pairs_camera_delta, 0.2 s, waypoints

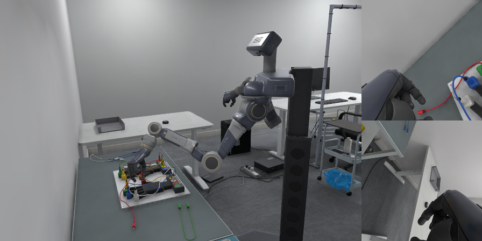R 338 -107 1867, 6 58 81, -100 3 6, 11, tips 15 28 124, 15 65 125, 6 44 74, -10 40 66, -21 39 60. L -194 265 1201, 15 99 4, 88 -15 45, 11, tips 15 -28 124, 15 -65 125, 6 -44 74, -10 -40 66, -21 -39 60. Base. Camera 1451, -4 -97 -25

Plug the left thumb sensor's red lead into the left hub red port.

R: grip=+1 thumb thumb_x=+0 thumb_y=+0 thumb_z=+0 index index_x=+0 index_y=+0 index_z=+0 middle middle_x=+0 middle_y=+0 middle_z=+0 ring ring_x=+0 ring_y=+0 ring_z=+0 little little_x=+0 little_y=+0 little_z=+0 | L: position x=-3 y=+15 z=-27 rotation rx=-6.8 ry=+5.0 rz=-2.0 thumb thumb_x=+0 thumb_y=+0 thumb_z=+0 index index_x=+0 index_y=-1 index_z=+0 middle middle_x=+0 middle_y=+0 middle_z=+0 ring ring_x=+0 ring_y=+0 ring_z=+0 little little_x=-1 little_y=+0 little_z=+0 | base forward=+0 left=+0 turn_left=+0.0
